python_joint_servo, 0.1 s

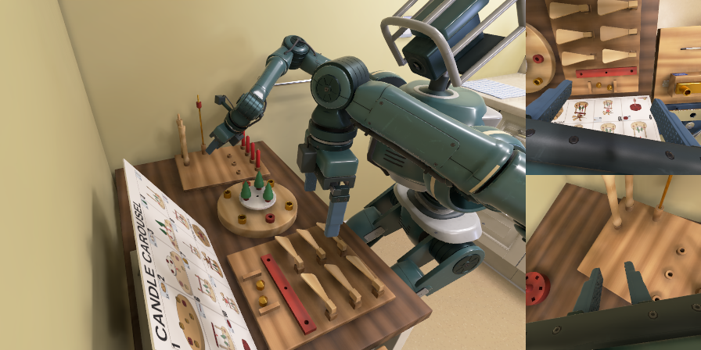R joints 117 25 -121 94 -106 78 -74, 585 -188 932, 51 -38 -77, -59 -80 0, 32. L joints 130 57 -101 103 -64 107 -132, 400 280 1062, 0 0 -100, 0 100 0, 110. Torso joints 286. Base. Camera 563 660 1388, -13 -82 -55, -99 15 2
right.servo_j([2.036, 0.437, -2.107, 1.640, -1.854, 1.370, -1.297])
right.gripper.move(0.032)
left.servo_j([2.263, 0.994, -1.771, 1.797, -1.116, 1.862, -2.308])
left.gripper.move(0.110)
torso.move(0.286)
base.move(0.000, 0.000, 0.000)

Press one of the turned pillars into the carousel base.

right.servo_j([2.011, 0.500, -2.154, 1.587, -1.962, 1.272, -1.384])
